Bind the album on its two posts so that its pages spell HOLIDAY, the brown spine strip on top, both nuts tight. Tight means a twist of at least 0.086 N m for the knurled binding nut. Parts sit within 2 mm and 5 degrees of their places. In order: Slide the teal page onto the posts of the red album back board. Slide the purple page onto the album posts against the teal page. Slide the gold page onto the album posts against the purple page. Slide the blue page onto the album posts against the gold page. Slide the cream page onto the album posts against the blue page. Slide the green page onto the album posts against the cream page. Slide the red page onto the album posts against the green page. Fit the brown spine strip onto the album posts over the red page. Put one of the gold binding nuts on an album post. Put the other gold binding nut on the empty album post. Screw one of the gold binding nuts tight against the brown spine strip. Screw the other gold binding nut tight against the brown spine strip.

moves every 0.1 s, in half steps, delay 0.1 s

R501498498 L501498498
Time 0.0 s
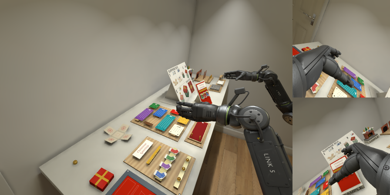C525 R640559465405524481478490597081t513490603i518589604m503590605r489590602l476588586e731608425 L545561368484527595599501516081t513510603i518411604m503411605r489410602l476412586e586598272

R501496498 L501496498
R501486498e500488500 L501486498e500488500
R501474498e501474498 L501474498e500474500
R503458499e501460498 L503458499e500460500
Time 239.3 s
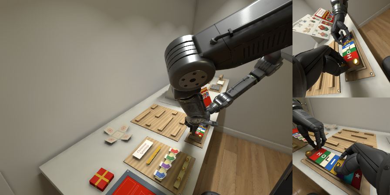C525 R581616411472576442409497541015t514520604i513558605m505536562r492534555l483533550e670536439 L562612390501600504463504407006t516472604i520454606m506453605r492467550l482467545e524515326

L497498499500612500500e514478565
L497498499498584501500
L496498498498556501500t495481492r500499499l500499499e513506520
L497498499500530500500
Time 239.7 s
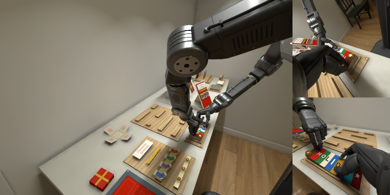C525 R581616411472576442409498541015t514520604i513558605m505536562r492534555l483533550e670536440 L562612390503600502415504447006t516472604i520454606m505453605r492467549l482466544e525510337

hold
L497498499
Lt493482493r499499499l500499499
hold
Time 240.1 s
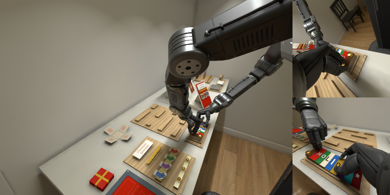C525 R581616411472576442409497541014t514520604i513558605m505536562r492534555l483533550e670536439 L562612390504600502411504454006t516472604i520454606m505452605r492466548l482466543e526511338

L497498499501500502500t495487495i498509496m500507496
L497498499501488502500t498495499i500503499m500503499r501500500l500501500
L497498499500470500500t501500500i500499500m500499500r501501501e491502479
L498500501500444500500t501501500l500501501
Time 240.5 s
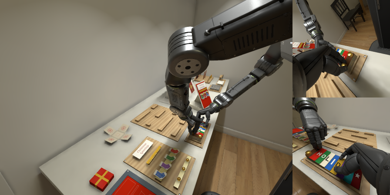C525 R581616411472576442409497541014t514520604i513558605m505536562r492534555l483533550e670536439 L562612390503600502414504450008t516472604i521452606m505451606r492465547l482465543e526511337

L500500500500422500500t501502500i499499500m500498500
L502500499500406500500t500502499i499499499
L501498497500400500500t499505500i499494499m500494500r500500501l501500501
L502498499501398502500t498505500i500491499r500501502l500500502e501534451
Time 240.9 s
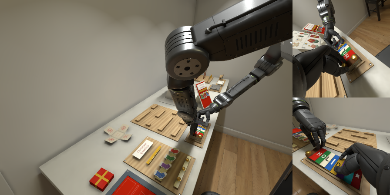C525 R581616411472576442409498541015t514520604i513558605m505536562r492534555l483533550e670535439 L562612390502600503448503415013t516475604i520450606m505449606r492466548l481466543e524510332

L501500497501400502500t496498501i500503500m500505500r499500507l501501506e516562430
L499502496499404503500t497494501i500505500m500506500
L498502494498414501500t498494500m500506499
Rt488496500 L499500496500442500500t499493499i500507499m500507499
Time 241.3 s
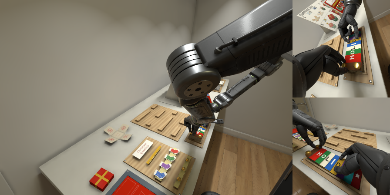C525 R581616411472576442409498541015t514520604i513558605m505536562r492534555l483533550e670535439 L562612390500600503508503400012t513475605i520450606m505450606r491466555l482467549e526519323

Lt500495499i500503499m500503499
L500500500t501488496i498507497m499507496r500500499l500500499
L500500500501502502500t503481493i497510496m499510494r500500497l500500498
L500500500501516502500
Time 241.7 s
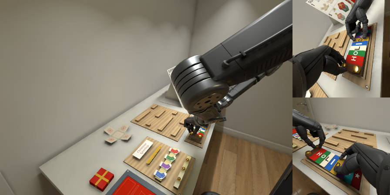C525 R581616411472576442409498541015t514520605i513558605m505536562r492534555l483533550e670535439 L562612390500600503526503404008t512472605i520451605m505452605r491466555l482467549e529524319

Rt488496499 L500498500501534502500t502485495i499509497m500507497l501500498
L501498502500566500500r500500498l501500498e473456525
Rt488495499 L501498502500594500500t500486495r500500498
L503498501500618500500t499484494r500500498l500500498
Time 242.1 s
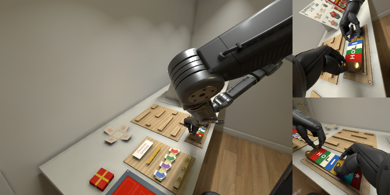C525 R581616411472577442409498541015t514520605i513558605m505536562r492534555l483533550e670535440 L562612390500600503499503400007t516472605i521451606m505453605r492466552l483467547e527521320

L503498501500628500500t496482493i497510496r500500498l500500498
L502498499499624498500t498479492i497512495r500500498
Rt488497499 L502496499499608498500i497513495r500499498l500499498e514476568
L503496498500580500500t497479491m500501499r500499498
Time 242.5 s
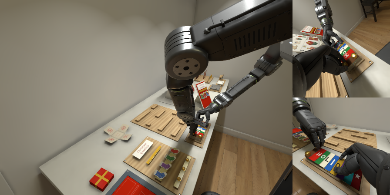C525 R581616411472576442409498541016t514519605i513558605m505536562r492534555l483533550e670535440 L562612390503600503430504429005t516471604i521450606m505457603r492466549l482467545e524510333

L502498496498554501500i497515494e513506523
Rt488498499 L502498496498528501500
Lt501482493m500499501r500499499l500499499
Ri499501500 L502500496500504500500
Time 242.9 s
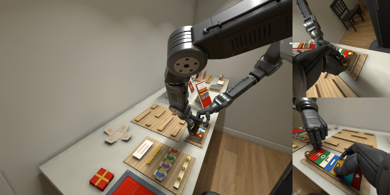C525 R581616411472576442409497541016t514519604i513558605m505536562r492534555l483533550e670536439 L562612390503600502411503454003t513469604i522449606m505458602r492466548l482466543e526510339

Li495517493m500498501
Rt488499500
L502498496500498500500t501486495i497514495r500499500
L503498498500484500500t501496498i501506498m500500501r500499500
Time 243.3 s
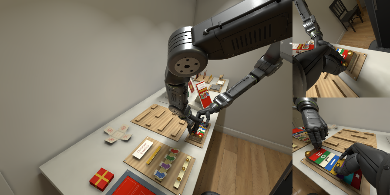C525 R581616411472576442409497541016t514520604i513559605m505536562r492534555l483533550e670536439 L562612390503600502411503455003t512469604i518448606m505458603r492465547l482465542e526510339

L503498498500468500500t501501500i502500500m500499500r500501500e491504475
L503498498500442500500t501501500i501499500m500499500r500501500
Rt488498499 L503498498502420499500t501501500i501498500m500498500
L502498496502404499500t501501500i501497500m500497500
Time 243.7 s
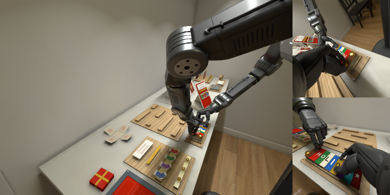C525 R581616411472576442409498541015t514520605i512559605m505536562r492534555l483533550e670535439 L562612390502600502424503435007t512472604i521448606m505458603r492465547l482465542e525510336

L502500496500398500500t501504500i500495500m500491501r500500501l500500501
L503500498500396500500t501505500m501488502r500501503l500501503e502534453
Rt488498499 L503500498500396500500t501500500i498507499m501498502r500501508l501502508e515562432
L499500496500400500500m501502501
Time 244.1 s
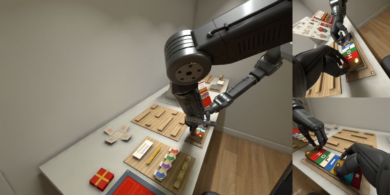C525 R581616411472576442409498541015t514520605i512559605m505536562r492534555l483533550e670535440 L562612390501600504476504403019t512477604i521443606m505448604r492466549l482466544e523512329

Ri500499500 L498500494498410501500t501498500i499508499
L498500494498440501500i500506500m500505500
L499500498501470502500i500505500
L499500498501490502500t500495499i499502499m499501499
